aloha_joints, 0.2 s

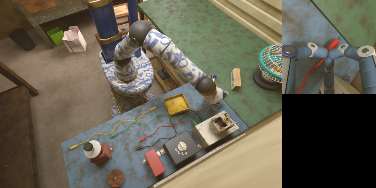R joints -11 31 18 92 28 39 -10, 545 337 41, 14 55 -82, 94 19 29, 2, tips 0 -11 131, 6 3 130, -8 5 132. Torso joints 403. Base. Camera 713 -155 775, -47 18 -86, 45 89 -7
[-0.188, 0.533, 0.313, 1.611, 0.490, 0.681, -0.182, 0.02, 0.000, -0.011, 0.131, 0.006, 0.003, 0.130, -0.008, 0.005, 0.132, 0.403, 0.000, 0.000, 0.000]

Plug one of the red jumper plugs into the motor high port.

[-0.187, 0.534, 0.313, 1.611, 0.490, 0.681, -0.183, 0.00, 0.000, -0.009, 0.130, 0.005, 0.002, 0.130, -0.005, 0.003, 0.130, 0.403, 0.000, 0.000, 0.000]
